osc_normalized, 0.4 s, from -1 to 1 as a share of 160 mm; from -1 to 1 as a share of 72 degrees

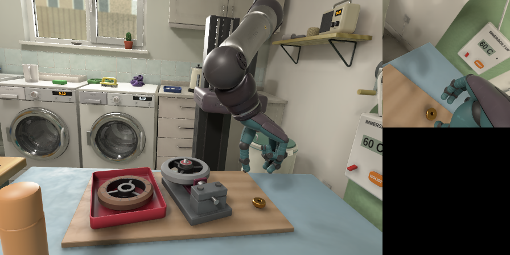R 618 -78 109, 0 -1 -100, -10 100 -1, 39, tips 15 20 124, 24 74 125, 6 74 125, -10 40 66, -22 39 60. Camera 1079 -318 330, -95 17 -28, 16 99 7

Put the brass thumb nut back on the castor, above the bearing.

[0.018, 0.033, -0.194, 0.000, -0.003, 0.075, 0.20, 0.000, 0.000, 0.000, 0.000, 0.000, 0.000, 0.000, 0.000, 0.000, 0.000, 0.000, 0.000, 0.000, 0.000, 0.000]
